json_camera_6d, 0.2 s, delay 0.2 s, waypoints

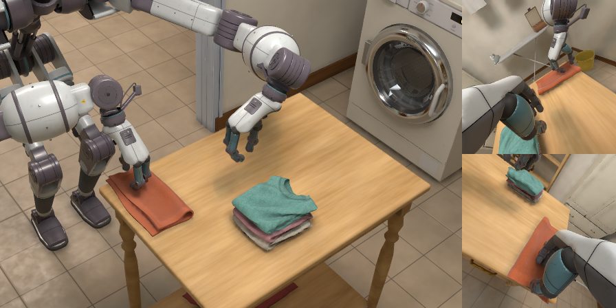R -271 53 1796, -16 64 75, 60 67 -45, 41, tips 22 27 153, 30 88 154, 6 88 154. L 33 -13 1725, -3 75 66, 78 -39 48, 20, tips 21 -38 153, 30 -79 154, 6 -79 154. Base. Camera 2073, 3 -75 -66
{"right": {"position": [-0.271, 0.053, 1.796], "rotation": [0.788, -0.377, 0.487, 0.595, 0.669, -0.445], "gripper": 0.041, "thumb": [0.022, 0.027, 0.153], "index": [0.030, 0.088, 0.154], "middle": [0.006, 0.088, 0.154]}, "left": {"position": [0.033, -0.013, 1.725], "rotation": [-0.620, -0.537, 0.572, 0.784, -0.394, 0.480], "gripper": 0.020, "thumb": [0.021, -0.038, 0.153], "index": [0.030, -0.079, 0.154], "middle": [0.006, -0.079, 0.154]}, "base": [0.000, 0.000, 0.000]}

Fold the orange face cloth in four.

{"right": {"position": [-0.271, 0.052, 1.795], "rotation": [0.787, -0.377, 0.488, 0.594, 0.678, -0.433], "gripper": 0.041, "thumb": [0.021, 0.027, 0.153], "index": [0.030, 0.088, 0.154], "middle": [0.006, 0.088, 0.154]}, "left": {"position": [0.032, -0.013, 1.725], "rotation": [-0.620, -0.542, 0.568, 0.784, -0.400, 0.474], "gripper": 0.021, "thumb": [0.021, -0.038, 0.154], "index": [0.030, -0.078, 0.154], "middle": [0.006, -0.078, 0.154]}, "base": [0.000, 0.000, 0.000]}
